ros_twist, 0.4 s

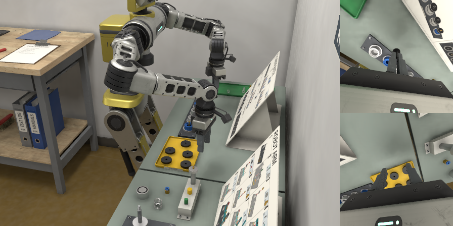R 353 -371 93, 0 0 -100, -23 -97 0, 52. L 346 64 100, 0 1 -100, 45 -89 -1, 5. Base. Camera 476 -1458 821, -19 85 -48, 98 21 -1

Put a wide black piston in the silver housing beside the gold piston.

right_twist: {linear: {x: 0.000, y: 0.000, z: 0.000}, angular: {x: 0.00, y: 0.00, z: 0.00}}
right_gripper: {position: 0.052}
left_twist: {linear: {x: -0.112, y: -0.207, z: -0.001}, angular: {x: 0.00, y: 0.00, z: 0.00}}
left_gripper: {position: 0.000}
cmd_vel: {linear: {x: 0.000, y: 0.000}, angular: {z: 0.000}}
